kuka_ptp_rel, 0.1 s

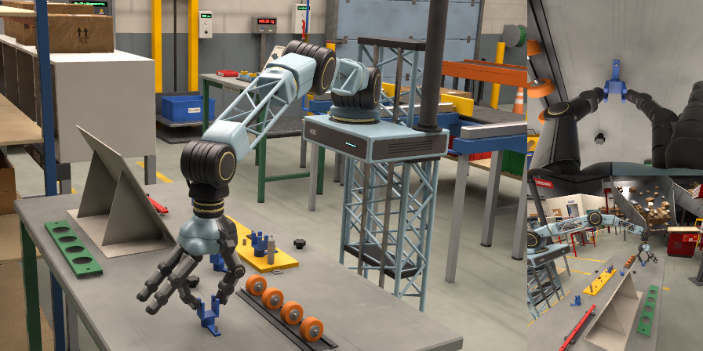R joints -40 74 -11 41 12 66 34, 805 556 63, 0 0 -100, 100 -3 0, 34, tips 0 -30 176, 30 125 157, 0 27 178, -30 124 157. Torso joints 608. Base. Camera 1297 1668 645, -47 -85 -26, -88 47 3

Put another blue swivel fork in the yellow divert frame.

GRIP(17.2)
SET_thumb({thumb_x 0.0, thumb_y 5.2, thumb_z -1.2})
SET_index({index_x 0.0, index_y -3.4, index_z 2.5})
SET_middle({middle_x 0.0, middle_y -8.1, middle_z -2.2})
SET_ring({ring_x 0.0, ring_y -3.4, ring_z 2.5})
